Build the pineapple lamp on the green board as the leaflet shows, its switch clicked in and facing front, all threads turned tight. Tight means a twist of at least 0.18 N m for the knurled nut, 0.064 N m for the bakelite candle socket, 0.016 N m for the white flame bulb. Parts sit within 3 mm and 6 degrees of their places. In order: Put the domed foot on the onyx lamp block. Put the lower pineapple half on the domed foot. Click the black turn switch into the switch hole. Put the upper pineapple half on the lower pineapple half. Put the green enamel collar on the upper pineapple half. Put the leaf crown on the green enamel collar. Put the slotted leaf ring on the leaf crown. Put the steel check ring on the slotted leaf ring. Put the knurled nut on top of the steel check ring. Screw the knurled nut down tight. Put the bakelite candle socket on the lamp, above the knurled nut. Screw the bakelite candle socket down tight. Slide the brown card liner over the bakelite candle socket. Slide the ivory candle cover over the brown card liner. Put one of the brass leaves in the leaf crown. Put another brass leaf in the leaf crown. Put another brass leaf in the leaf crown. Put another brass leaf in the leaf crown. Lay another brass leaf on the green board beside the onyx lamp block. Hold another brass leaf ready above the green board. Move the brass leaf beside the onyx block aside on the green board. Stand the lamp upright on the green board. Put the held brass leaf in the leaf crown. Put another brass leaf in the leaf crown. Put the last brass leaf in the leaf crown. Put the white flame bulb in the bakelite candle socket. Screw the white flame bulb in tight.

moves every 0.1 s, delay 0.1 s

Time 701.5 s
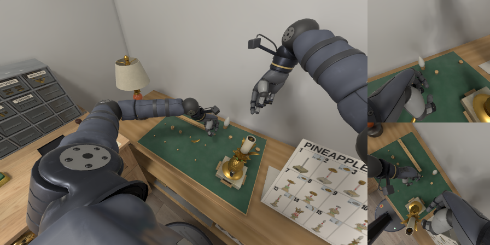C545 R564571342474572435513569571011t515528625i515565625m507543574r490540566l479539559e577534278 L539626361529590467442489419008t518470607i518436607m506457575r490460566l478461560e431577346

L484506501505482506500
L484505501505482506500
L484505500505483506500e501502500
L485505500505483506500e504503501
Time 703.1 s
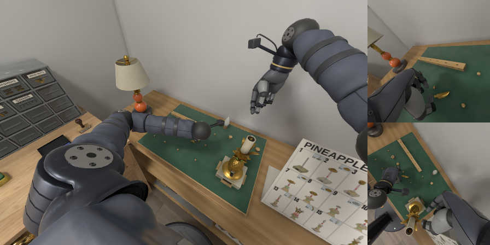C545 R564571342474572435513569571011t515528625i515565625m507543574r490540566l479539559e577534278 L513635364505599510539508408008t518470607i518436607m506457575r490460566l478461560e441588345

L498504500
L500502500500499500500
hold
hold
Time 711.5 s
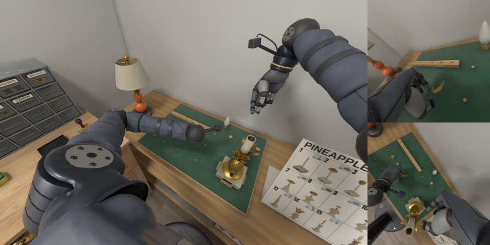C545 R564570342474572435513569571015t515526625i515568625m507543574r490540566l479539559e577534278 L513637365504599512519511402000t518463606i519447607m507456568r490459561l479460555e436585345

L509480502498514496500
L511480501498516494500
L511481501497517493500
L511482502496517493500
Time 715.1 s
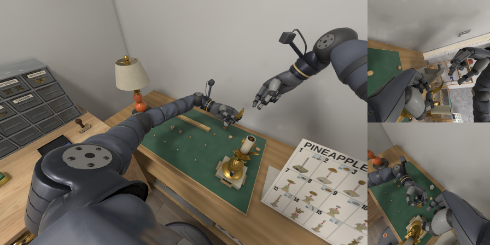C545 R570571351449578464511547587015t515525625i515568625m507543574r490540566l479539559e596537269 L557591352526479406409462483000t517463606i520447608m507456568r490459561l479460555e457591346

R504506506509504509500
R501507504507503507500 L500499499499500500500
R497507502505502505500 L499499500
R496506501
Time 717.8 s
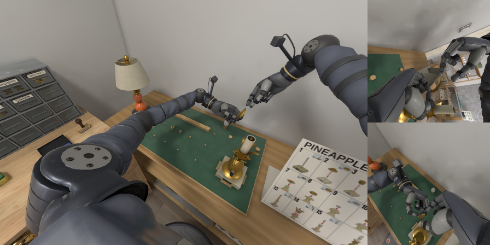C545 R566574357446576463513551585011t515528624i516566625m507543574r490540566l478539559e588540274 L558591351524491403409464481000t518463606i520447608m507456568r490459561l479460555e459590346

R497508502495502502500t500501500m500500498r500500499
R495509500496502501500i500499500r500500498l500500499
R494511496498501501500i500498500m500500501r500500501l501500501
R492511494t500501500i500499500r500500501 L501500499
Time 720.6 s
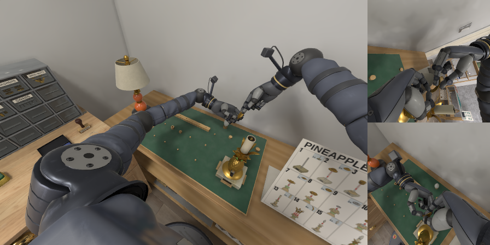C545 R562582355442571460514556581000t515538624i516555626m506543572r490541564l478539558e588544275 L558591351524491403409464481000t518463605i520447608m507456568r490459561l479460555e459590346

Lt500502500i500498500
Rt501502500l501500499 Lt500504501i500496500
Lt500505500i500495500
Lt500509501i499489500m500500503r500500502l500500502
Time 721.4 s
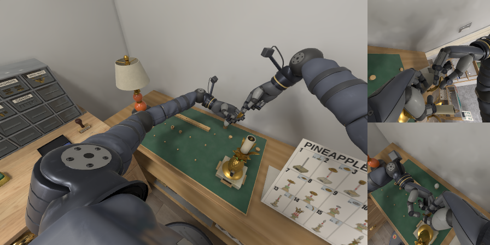C545 R562582355442571460514556581000t515539624i516555626m506543572r490541563l479539557e588544275 L558591351524491403409464481011t518472606i518434608m507457573r490459563l478460557e459590346

Lr500500502
Ll500501501
Lr500501501
Lm500500501
L500500500l501500500
L498504501501500499500l501500500
L497508503
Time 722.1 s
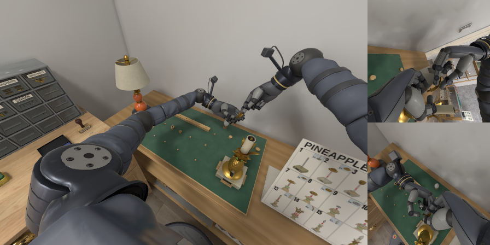C545 R562582355442571460514556581000t515539624i516555626m506543572r490541563l479539557e588544275 L558591351524492403409464481011t518472606i518434608m507457574r490460566l479461559e459590346

L498511503502501498500
L500513502504501496500
L502515500507502493500
R500499499 L503517498509502491500
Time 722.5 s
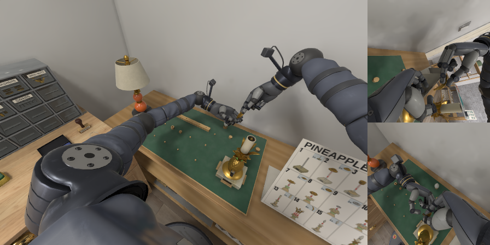C545 R562582355442571460514556581000t515539624i516555626m506543572r490541563l479539557e588544275 L557596352522495403407470480011t518472606i518434608m507457574r490460566l479461559e460592345

R498498499501498500500 L505517496511503489500
R496496498502496499500 L507516495512503487500
R492494497502493498500 L509514494512502487500
R489493495503490497500e497492502 L509513493512501487500
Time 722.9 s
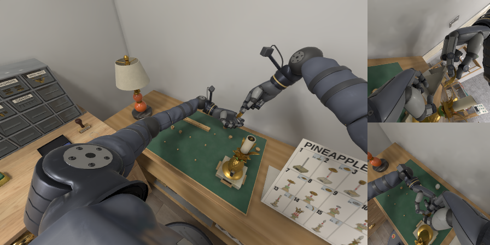C545 R561581355445573459511555583000t515539624i516555626m506543572r490541563l479539557e589544274 L560604351518508402402490481011t518472606i518434608m507457574r490460566l479461559e465595343

R485494494503486496500e494491502 L508510493512501487500e507505496
R484495492502484495500 L508510493513501487500
R483496491502483494500 L509508494513500487500
R484499490502482494500 L510508493512500487500
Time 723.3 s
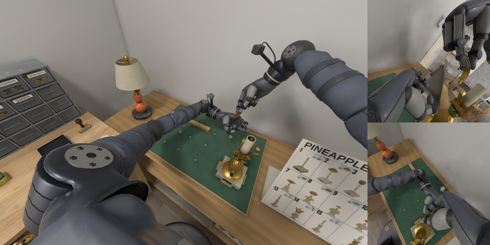C545 R555578351459578452497552586000t515539624i516555626m506543572r490541563l479539557e587541275 L564610348520522405402513483011t518472606i518434608m507457574r490460566l479461559e469598341

R485500491501482494500 L510505493512499487500
R486501490501483494500 L510506492512499487500
R486502490501483494500 L508505493512499487500
R487503489501483494500 L509504493511498486500
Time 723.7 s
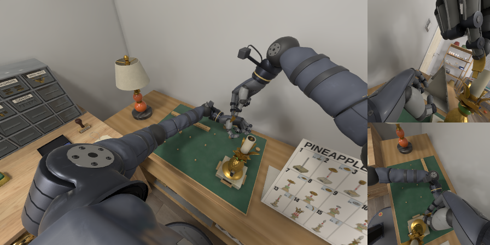C545 R549579347480582446479551584000t515539624i516555626m506543572r490541563l479539557e583540277 L568613345526535410407535486011t518472606i518434608m507457574r490460566l479461559e471601338

R487504488501483494500 L509503492511497486500
R488504488501483494500 L508502492511497487500
R490504488501482494500 L507502493510496488500e497507494
R491505488501482495500 L506501494509496488500
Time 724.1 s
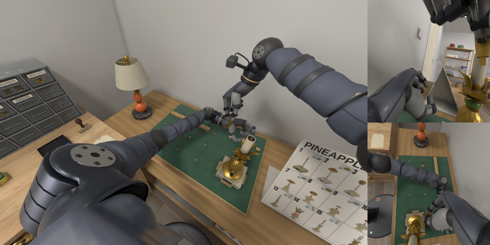C545 R545581342503583445463552577000t515539624i516555626m506543572r490541563l479539557e582539277 L572614342538543418417555490011t518472606i518434608m507457574r490460566l479461559e472605335

R493507487501483495500e501498500 L504501495508496490500
R495508486500483494500e502496497 L504500495506497493500
R497508485500483494500 L503500497504498495500
R498510485501483495500 L501500498502499497500
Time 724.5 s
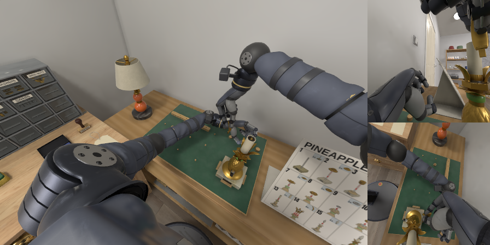C545 R543584336524583449448555565000t515539624i516555626m506543572r490541563l479539557e582538277 L574615340548546425425566493011t518472606i518434608m507457574r490460566l479461559e470608332

R501511485501484495500
R504511485500485495500
R506511487500488496500
R506510489500490497500
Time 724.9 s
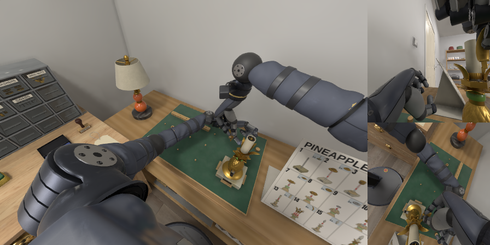C545 R544588330542580458439559552000t515539624i516555626m506543572r490541563l479539557e585539276 L575615340549546426427568493011t518472606i518434608m507457574r490460566l479461559e470609332

R506507493500493497500
R504504496500496498500
L500500500
R500500499
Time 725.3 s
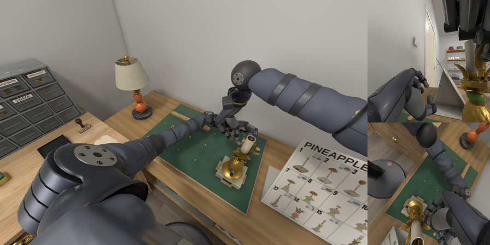C545 R547591328548579462436561547000t515539624i516555626m506543572r490541563l479539557e588540274 L575615340549546426427567493011t518472606i518434608m507457574r490460566l479461559e470609332

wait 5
R502501498499500499500
R504503496498500497500
R505504495497500496500
R505504496496500497500
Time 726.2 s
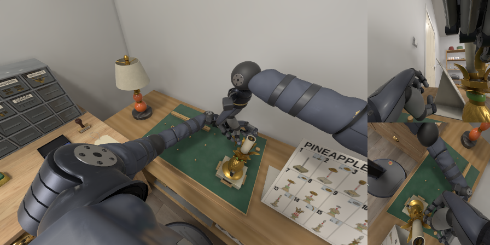C545 R548592327549577461437563546000t515539624i516555626m506543572r490541563l479539557e588540274 L575615340549546426427567493011t518472606i518434608m507457574r490460566l479461559e470609332

R505503497497500497500
R503502497498500498500
R501501498
hold
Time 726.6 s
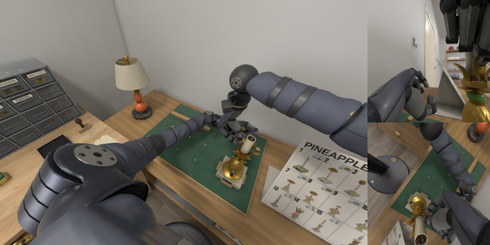C545 R550593325553573457440568543000t515539624i516555626m506543572r490541563l479539557e587540275 L575615340549545426427567493011t518472606i518434608m507457574r490460566l479461559e470609332

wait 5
R501501500
R501502500
R500503500
R500503499
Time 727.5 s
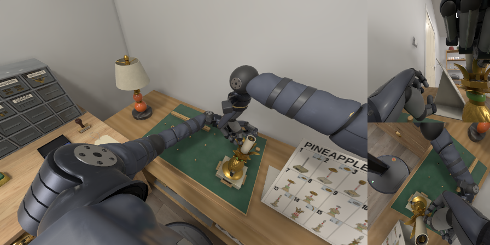C545 R550593325553573457440568543000t515539624i516555626m506543572r490541563l479539557e588541275 L575615340549545426427567493011t518472606i518434608m507457574r490460566l479461559e470609332

R500503499
R500503500
R500503500
hold
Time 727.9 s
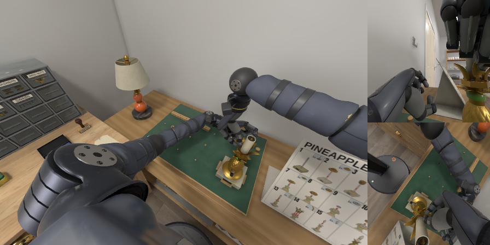C545 R550595325553573457440568543000t515539624i516555626m506543572r490541563l479539557e588541275 L575615340549546426427567493011t518472606i518434608m507457574r490460566l479461559e470609332

hold
hold
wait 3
R500501500
R500503500
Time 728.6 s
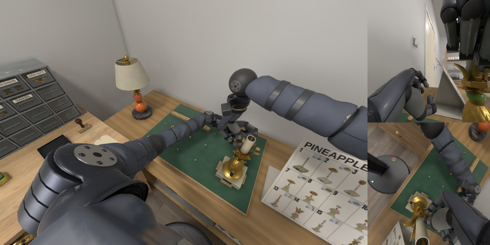C545 R550595325553573457440568543000t515539624i516555626m506543572r490541563l479539557e588542275 L575615340549545426427567493011t518472606i518434608m507457574r490460566l479461559e470609332

R500504500
R500503500
hold
hold
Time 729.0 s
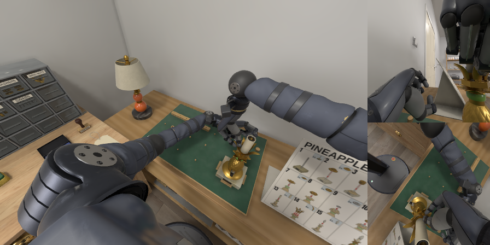C545 R550597325553573457440568543000t515539624i516555625m506543572r490541563l479539557e588542275 L575615340549545426427567493011t518472606i518434608m507457574r490460566l479461559e470609332

hold
R499500500t500501500i500499500
R499501500t499500500i500499500
R499501500t500498500i500502500
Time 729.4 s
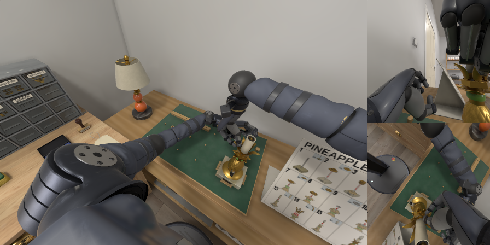C545 R550597325553573457440568543000t515538625i516555626m506543572r490541563l479539557e588542275 L575615340549546426427567493011t518472606i518434608m507457574r490460566l479461559e470609332

R498502501t500497500i499503500
Rt500496500i499505500
R499502501t500493500i499508500m500500501r500500501l500500501
Rt500492499i499507500m500500502
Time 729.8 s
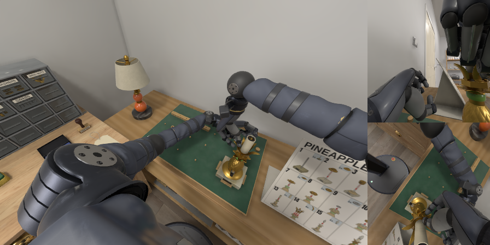C545 R549597326553573457440568543002t515534625i516559626m506543572r490541563l479539557e587543275 L575615340549545426427567493011t518472606i518434608m507457574r490460566l479461559e470609332

R499500500t500495500r500500502l500500502
R497498502i500503500
R494495504m500500501r500499501
R493493505
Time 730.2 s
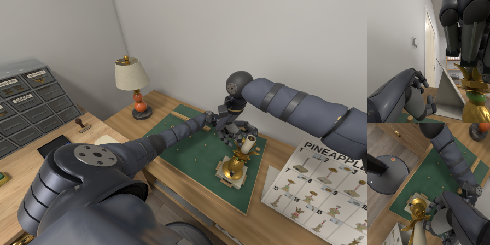C545 R548597326553573457440568543011t514528625i515565625m506543574r490541565l479539559e586543276 L575615340549546426427567493011t518472606i518434608m507457574r490460566l479461559e470609332

R493492506e490493504
R492492506
R492492506
R492491506
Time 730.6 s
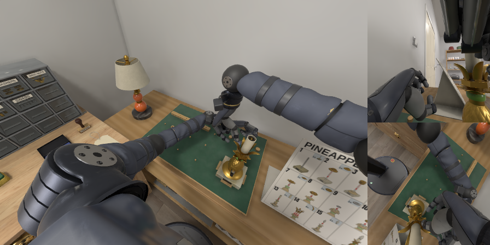C545 R545594329553573457440568543012t515528625i515565625m506543574r490540566l479539559e582541278 L575615340549545426427567493011t518472606i518434608m507457574r490460566l479461559e470609332

R492489507
R491484506
R492480505
R494476504
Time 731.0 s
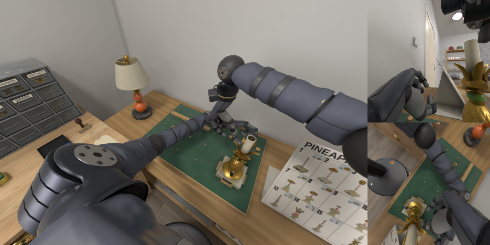C545 R541588332553573457440568543011t515528625i515565625m506543574r490540566l479539559e577539279 L575615340549545426427567493011t518472606i518434608m507457574r490460566l479461559e470609332

R497473502
R498473501e492483499
R498476501e492480497
R499482501e493484498
